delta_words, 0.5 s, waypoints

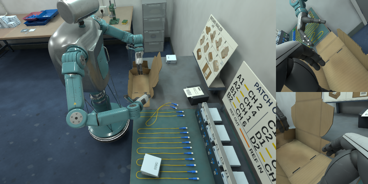R -48 747 644, -36 62 70, 89 0 45, 96, tips 15 -12 123, 21 106 124, 4 106 126. L -35 704 883, 6 100 0, -6 1 100, 60, tips 15 -9 124, 21 -84 125, 4 -85 126. Base. Camera 1621, -5 73 68, 100 7 0

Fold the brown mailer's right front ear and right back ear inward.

R right 8 down 38 near 4 tipaway 18 cw 5 tipleft 8 close 1t500501500i500501500m500500500 L down 92 near 4 tipaway 0 open 1t500500500i500499500m500500500 B501501500
